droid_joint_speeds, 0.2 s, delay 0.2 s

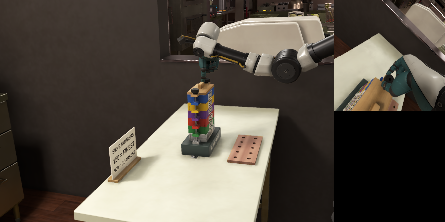R joints 52 20 56 -23 -97 74, 564 -520 1021, 5 0 -100, -5 -100 0, 10, tips 18 29 124, 16 63 125, 7 45 62, -10 43 56, -22 42 51. Torso joints 394. Base. Camera 515 997 1375, 13 -94 -31, -99 -12 -5

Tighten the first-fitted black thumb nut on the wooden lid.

[0.00, 0.00, 0.00, 0.00, 0.00, 0.00, 0.75, -0.010, -0.048, 0.001, 0.000, 0.051, 0.001, 0.000, -0.003, 0.021, 0.001, -0.014, 0.014, -0.002, -0.005, 0.005, 0.000, 0.000, 0.000, 0.00]
